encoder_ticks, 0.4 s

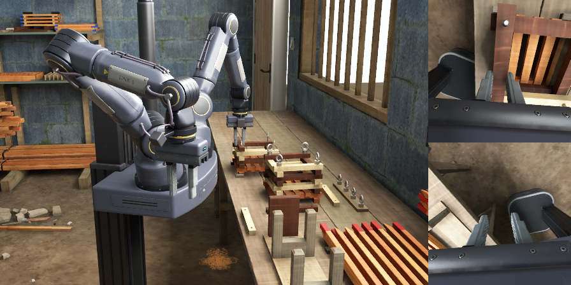R joints -43 -28 -66 113 -46 76 88, 240 -466 283, 0 0 -100, -99 16 0, 38. L joints 40 15 -34 119 5 29 34, 164 513 130, 0 0 -100, 94 34 0, 21. Torso joints 569. Base. Camera 569 -1402 670, -25 93 -27, 97 26 -1
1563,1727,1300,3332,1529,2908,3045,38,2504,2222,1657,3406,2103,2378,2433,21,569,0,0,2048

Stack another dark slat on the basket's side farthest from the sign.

1563,1727,1300,3332,1528,2908,3045,38,2510,2226,1661,3408,2109,2371,2426,38,569,0,0,2048
